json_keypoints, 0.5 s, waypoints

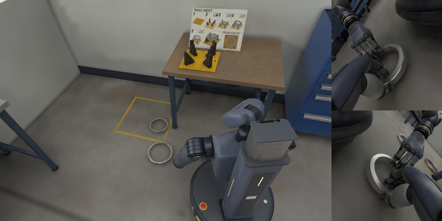R 392 -44 29, 0 13 -99, 0 99 13, 10, tips 15 37 124, 22 61 125, 4 63 125, -12 70 122, -27 57 109. L 392 94 30, 0 -13 -99, 1 99 -13, 9, tips 15 -36 124, 19 -59 125, 4 -61 125, -13 -68 121, -28 -57 109. Base. Camera -527 343 1624, 69 2 -72, -5 -100 -8
{"right": {"points": [392.5, -60.4, 147.9, 392.3, -59.0, 27.0, 392.2, -29.7, 31.0], "thumb": [15.3, 36.9, 124.4], "index": [22.2, 60.5, 125.4], "middle": [3.9, 62.5, 124.9], "ring": [-12.0, 69.5, 121.5], "little": [-27.3, 57.0, 108.5]}, "left": {"points": [391.8, 109.7, 148.5, 392.0, 108.3, 27.6, 391.8, 79.3, 31.5], "thumb": [14.5, -35.6, 123.9], "index": [19.1, -58.8, 125.2], "middle": [3.9, -61.0, 124.9], "ring": [-12.8, -68.3, 121.3], "little": [-27.5, -56.8, 109.2]}, "base": [0.0, 0.0, 0.000]}

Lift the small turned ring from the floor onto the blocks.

{"right": {"points": [392.8, -60.2, 279.1, 392.7, -53.5, 158.9, 392.7, -33.7, 161.7], "thumb": [19.3, 71.2, 106.0], "index": [20.1, 40.4, 116.6], "middle": [4.3, 53.6, 121.1], "ring": [-12.0, 64.2, 120.1], "little": [-27.1, 58.0, 108.8]}, "left": {"points": [392.5, 110.2, 278.3, 392.8, 104.1, 158.0, 392.8, 84.2, 160.7], "thumb": [19.4, -67.7, 107.4], "index": [20.1, -39.7, 117.2], "middle": [4.0, -51.8, 120.9], "ring": [-12.5, -63.7, 120.2], "little": [-28.3, -56.7, 109.2]}, "base": [0.0, 0.0, -0.001]}
